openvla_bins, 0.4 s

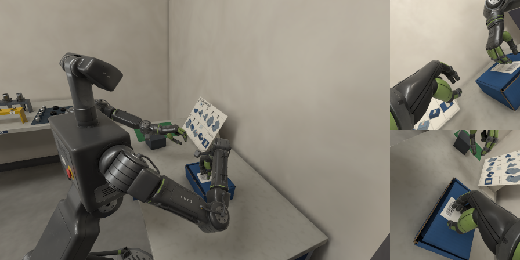R 54 222 1017, 0 94 33, -40 -31 86, 36, tips 15 24 124, 21 74 127, 3 74 126, -12 70 121, -28 72 109. L -71 62 1171, 67 67 32, -74 59 32, 21, tips 15 -29 124, 24 -65 125, 6 -64 125, -10 -40 66, -22 -39 59. Base. Camera 1569, 5 -89 -45

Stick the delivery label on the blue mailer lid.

154 120 82 128 128 128 85 128 128 128 128 125 127 129 126 127 128 128 128 128 128 128 127 128 128 128 128 128 55 128 128 128 128 128 128 128 128 128 128 128 128 128 128 128 128 128 128
